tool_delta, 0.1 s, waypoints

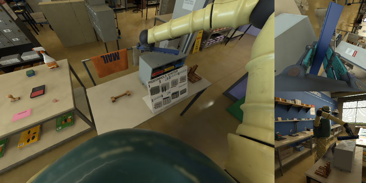R 105 394 791, 22 64 73, 19 -77 61, 28. Base. Head 8 51. Camera 766, 0 78 62, 100 0 0

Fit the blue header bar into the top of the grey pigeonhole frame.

R452496486523515484472 B500500500 E501500
